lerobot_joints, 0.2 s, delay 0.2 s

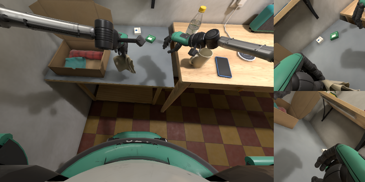R joints 81 54 -96 82 139 -19 -63, 621 -176 116, 26 29 -92, 62 68 39, 20, tips 15 29 124, 21 64 125, 4 64 125, -12 65 122, -27 67 110. L joints 113 38 -119 116 44 -59 91, 522 60 173, 12 -2 -99, -98 13 -12, 0, tips 11 -41 125, 19 -52 126, 3 -52 126, -12 -47 122, -27 -48 110. Torso joints 232. Base. Head 0 55. Camera 129 0 542, 45 0 -89, 0 -100 0
{"right_j1.pos": 81.5, "right_j2.pos": 54.1, "right_j3.pos": -95.7, "right_j4.pos": 81.9, "right_j5.pos": 138.5, "right_j6.pos": -19.4, "right_j7.pos": -63.5, "right_grip.pos": 20, "right_thumb_x.pos": 14.8, "right_thumb_y.pos": 29.4, "right_thumb_z.pos": 124.3, "right_index_x.pos": 21.1, "right_index_y.pos": 63.9, "right_index_z.pos": 125.1, "right_middle_x.pos": 3.8, "right_middle_y.pos": 64.2, "right_middle_z.pos": 125.4, "right_ring_x.pos": -12.4, "right_ring_y.pos": 64.8, "right_ring_z.pos": 121.5, "right_little_x.pos": -27.4, "right_little_y.pos": 66.7, "right_little_z.pos": 109.5, "left_j1.pos": 112.7, "left_j2.pos": 37.6, "left_j3.pos": -118.5, "left_j4.pos": 116.2, "left_j5.pos": 43.7, "left_j6.pos": -58.5, "left_j7.pos": 91.1, "left_grip.pos": 0, "left_thumb_x.pos": 11.2, "left_thumb_y.pos": -41.2, "left_thumb_z.pos": 124.5, "left_index_x.pos": 18.6, "left_index_y.pos": -52.4, "left_index_z.pos": 125.8, "left_middle_x.pos": 3.4, "left_middle_y.pos": -52.4, "left_middle_z.pos": 125.9, "left_ring_x.pos": -12.4, "left_ring_y.pos": -47.3, "left_ring_z.pos": 121.8, "left_little_x.pos": -27.1, "left_little_y.pos": -48.5, "left_little_z.pos": 109.6, "t1.pos": 231.8, "forward.pos": 0.0, "left.pos": 0.0, "turn_left.pos": 0.0, "pan.pos": 0.1, "tilt.pos": 55.0}

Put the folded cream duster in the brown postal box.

{"right_j1.pos": 81.3, "right_j2.pos": 54.0, "right_j3.pos": -95.6, "right_j4.pos": 81.7, "right_j5.pos": 138.6, "right_j6.pos": -19.4, "right_j7.pos": -63.7, "right_grip.pos": 20, "right_thumb_x.pos": 14.6, "right_thumb_y.pos": 29.2, "right_thumb_z.pos": 124.6, "right_index_x.pos": 21.1, "right_index_y.pos": 63.5, "right_index_z.pos": 125.1, "right_middle_x.pos": 3.8, "right_middle_y.pos": 63.9, "right_middle_z.pos": 125.7, "right_ring_x.pos": -12.4, "right_ring_y.pos": 64.9, "right_ring_z.pos": 121.5, "right_little_x.pos": -27.4, "right_little_y.pos": 66.8, "right_little_z.pos": 109.5, "left_j1.pos": 114.6, "left_j2.pos": 46.5, "left_j3.pos": -120.2, "left_j4.pos": 124.1, "left_j5.pos": 43.5, "left_j6.pos": -60.3, "left_j7.pos": 89.5, "left_grip.pos": 0, "left_thumb_x.pos": 18.3, "left_thumb_y.pos": -71.5, "left_thumb_z.pos": 110.2, "left_index_x.pos": 19.6, "left_index_y.pos": -35.6, "left_index_z.pos": 118.6, "left_middle_x.pos": 4.6, "left_middle_y.pos": -43.0, "left_middle_z.pos": 121.3, "left_ring_x.pos": -12.4, "left_ring_y.pos": -47.2, "left_ring_z.pos": 121.8, "left_little_x.pos": -27.0, "left_little_y.pos": -48.4, "left_little_z.pos": 109.6, "t1.pos": 232.9, "forward.pos": -0.1, "left.pos": 0.0, "turn_left.pos": 0.0, "pan.pos": 0.1, "tilt.pos": 54.9}
